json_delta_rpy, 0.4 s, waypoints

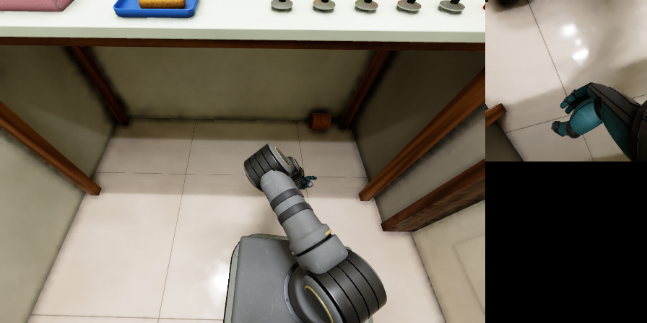R 500 -82 134, 41 -84 -36, -15 33 -93, 27, tips 13 19 104, 18 59 105, 3 59 105. Base. Head 6 56. Camera 10 166 980, 55 6 -83, 10 -99 0

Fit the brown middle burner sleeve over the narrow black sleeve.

{"arm": {"position": {"x": 0.0, "y": 0.0, "z": -0.2}, "grip": 0.33, "thumb": {"thumb_x": -0.4, "thumb_y": -0.4, "thumb_z": -0.1}, "index": {"index_x": 0.0, "index_y": 0.1, "index_z": 0.0}, "middle": {"middle_x": -0.7, "middle_y": -0.4, "middle_z": 0.3}}, "base": {"forward": 117.9, "left": -0.2, "turn_left": 0.1}, "head": {"pan": 0.1, "tilt": 0.0}}
